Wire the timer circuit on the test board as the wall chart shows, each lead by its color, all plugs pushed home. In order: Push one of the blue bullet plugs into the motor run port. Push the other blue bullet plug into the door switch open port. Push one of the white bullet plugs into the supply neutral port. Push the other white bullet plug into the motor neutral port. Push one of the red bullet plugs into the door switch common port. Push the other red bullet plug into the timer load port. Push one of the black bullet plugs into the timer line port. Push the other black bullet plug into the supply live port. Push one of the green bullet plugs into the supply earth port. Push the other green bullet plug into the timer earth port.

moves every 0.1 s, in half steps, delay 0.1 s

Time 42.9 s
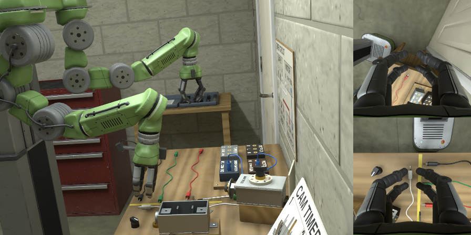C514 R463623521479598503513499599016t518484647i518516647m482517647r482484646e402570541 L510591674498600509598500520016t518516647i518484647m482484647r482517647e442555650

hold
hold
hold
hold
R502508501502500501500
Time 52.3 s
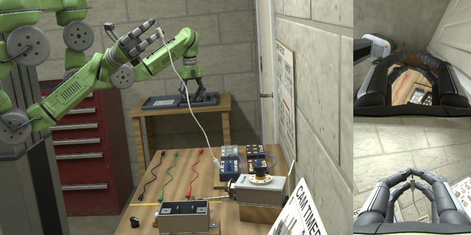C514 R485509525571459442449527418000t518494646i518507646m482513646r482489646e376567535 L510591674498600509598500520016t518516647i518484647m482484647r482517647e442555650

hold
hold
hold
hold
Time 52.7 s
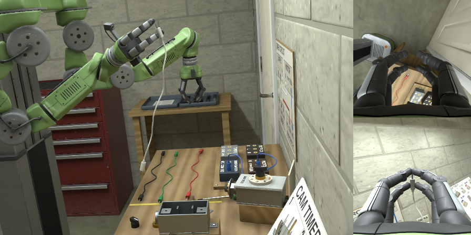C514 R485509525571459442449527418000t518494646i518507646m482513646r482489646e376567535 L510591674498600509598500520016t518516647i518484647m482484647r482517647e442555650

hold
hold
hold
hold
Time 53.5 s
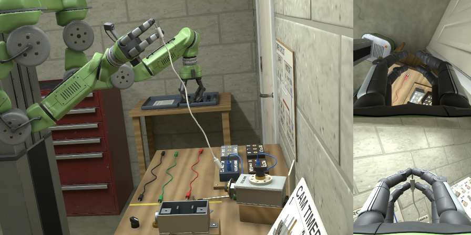C514 R485509525571459442449527418000t518494646i518507646m482513646r482489646e376567535 L510591674498600509598500520016t518516647i518484647m482484647r482517647e442555650

hold
hold
hold
hold
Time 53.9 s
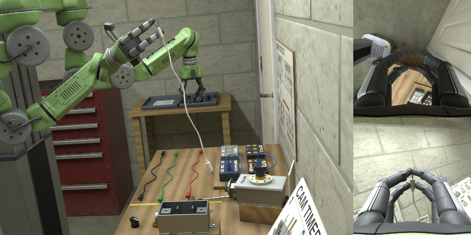C514 R485509525571459442449527418000t518494646i518507646m482513646r482489646e376567535 L510591674498600509598500520016t518516647i518484647m482484647r482517647e442555650

hold
hold
hold
hold
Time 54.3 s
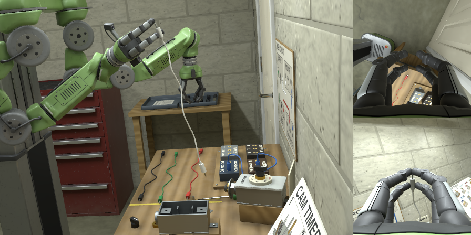C514 R485509525571459442449527418000t518494646i518507646m482513646r482489646e376567535 L510591674498600509598500520016t518516647i518484647m482484647r482517647e442555650

hold
hold
hold
hold
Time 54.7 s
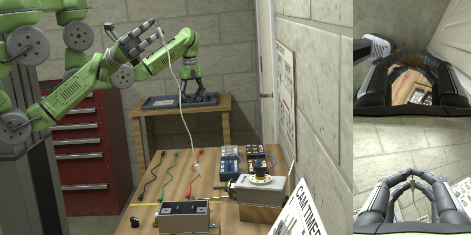C514 R485509525571459442449527418000t518494646i518507646m482513646r482489646e376567535 L510591674498600509598500520016t518516647i518484647m482484647r482517647e442555650

hold
hold
hold
hold
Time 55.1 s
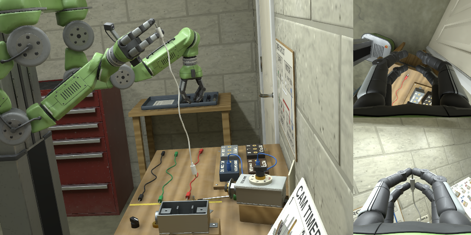C514 R485509525571459442449527418000t518494646i518507646m482513646r482489646e376567535 L510591674498600509598500520016t518516647i518484647m482484647r482517647e442555650

hold
hold
hold
hold
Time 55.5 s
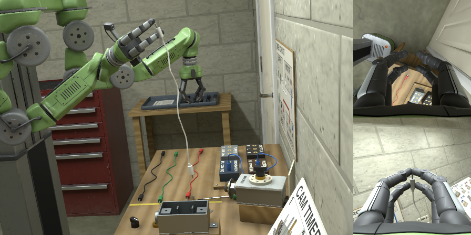C514 R485509525571459442449527418000t518494646i518507646m482513646r482489646e376567535 L510591674498600509598500520016t518516647i518484647m482484647r482517647e442555650

hold
hold
hold
hold
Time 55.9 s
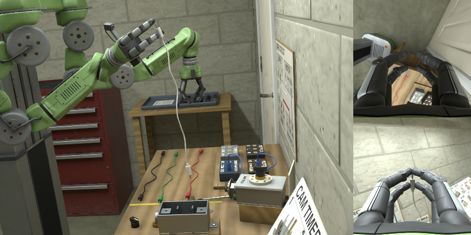C514 R485509525571459442449527418000t518494646i518507646m482513646r482489646e376567535 L510591674498600509598500520016t518516647i518484647m482484647r482517647e442555650

hold
hold
hold
hold
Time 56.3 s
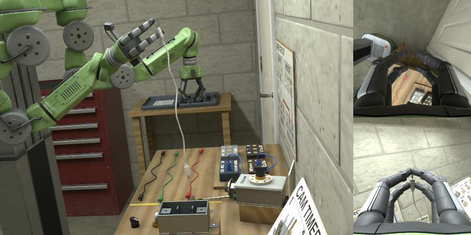C514 R485509525571459442449527418000t518494646i518507646m482513646r482489646e376567535 L510591674498600509598500520016t518516647i518484647m482484647r482517647e442555650

hold
hold
hold
hold
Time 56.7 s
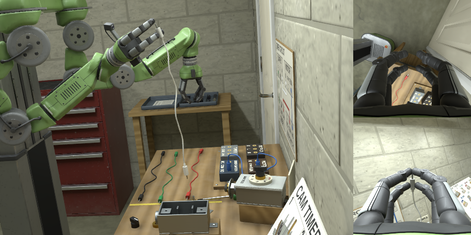C514 R485509525571459442449527418000t518494646i518507646m482513646r482489646e376567535 L510591674498600509598500520016t518516647i518484647m482484647r482517647e442555650

hold
hold
hold
hold
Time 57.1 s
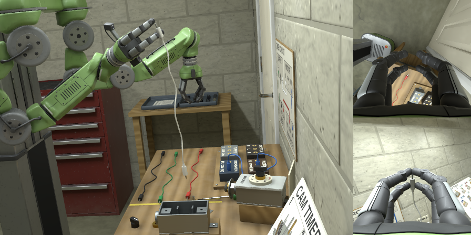C514 R485509525571459442449527418000t518494646i518507646m482513646r482489646e376567535 L510591674498600509598500520016t518516647i518484647m482484647r482517647e442555650

hold
hold
hold
hold
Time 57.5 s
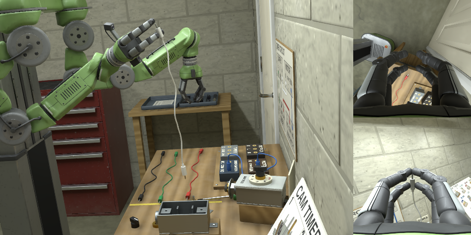C514 R485509525571459442449527418000t518494646i518507646m482513646r482489646e376567535 L510591674498600509598500520016t518516647i518484647m482484647r482517647e442555650

hold
hold
R498500506500498500500e504508501
R500504540498486499500
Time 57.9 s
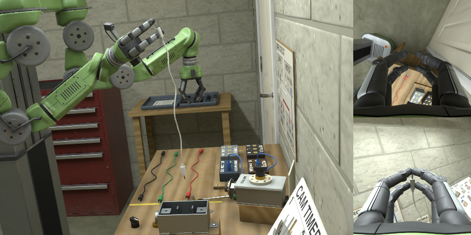C514 R485509526571459443449527418000t518494646i518507646m482513646r482489646e376568535 L510591674498600509598500520016t518516647i518484647m482484647r482517647e442555650

R505506578498474499500
R507510598498468499500
R508510600498466499500
R508510600498464499500
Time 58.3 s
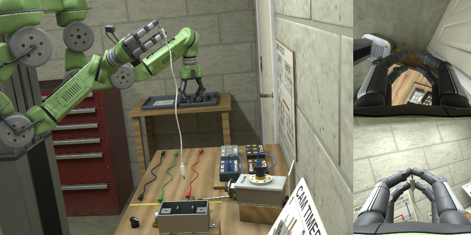C514 R487511545581458459467527409000t518494646i518507646m482513646r482489646e378569532 L510591674498600509598500520016t518516647i518484647m482484647r482517647e442555650

R508510600500464497500
R509510602500464497500
R509512602498464499500
R511512600498464499500
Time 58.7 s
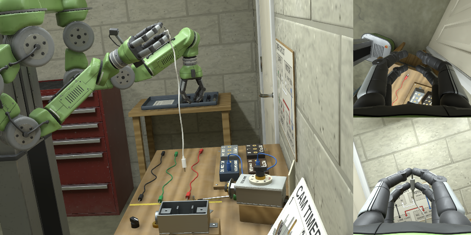C514 R490513566588457480491527404000t518494646i518507646m482513646r482489646e382571531 L510591674498600509598500520016t518516647i518484647m482484647r482517647e442555650

R511512600498464499500
R511512600498464499500
R511510600498462499500
R512512601500462500500
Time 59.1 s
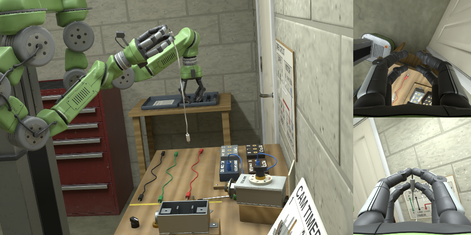C514 R492516588590456503516526405000t518494646i518507646m482513646r482489646e387573535 L510591674498600509598500520016t518516647i518484647m482484647r482517647e442555650

R512514601500464500500
R513518600499464502500
R512522598500462503500
R513528597504462505500
